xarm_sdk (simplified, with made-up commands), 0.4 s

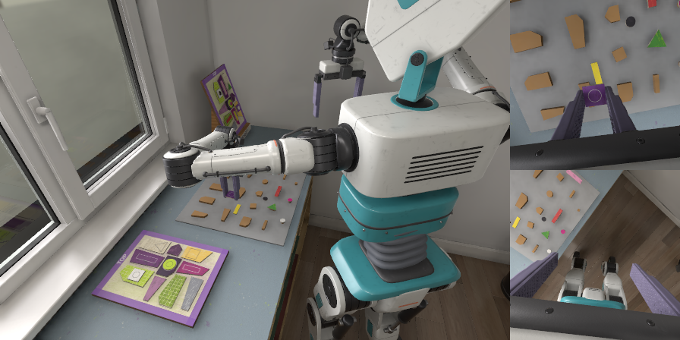R 370 40 1151, 0 0 -100, 0 -100 0, 128. L 365 425 858, 1 0 -100, -57 -82 0, 35. Base. Camera -491 485 1590, 80 -14 -59, -21 -98 -4
right.set_servo_cartesian([370.4, 40.2, 1151.2, -179.9, 0.0, -0.1])
right.set_gripper_position(850)
left.set_servo_cartesian([364.5, 425.0, 857.8, -179.9, -0.4, -34.5])
left.set_gripper_position(233)
base.move(0.0, 0.0, 0.0)

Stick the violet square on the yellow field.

left.set_servo_cartesian([291.0, 492.9, 845.0, -180.1, -0.2, -32.3])
left.set_gripper_position(203)
base.move(0.0, -0.1, 0.0)
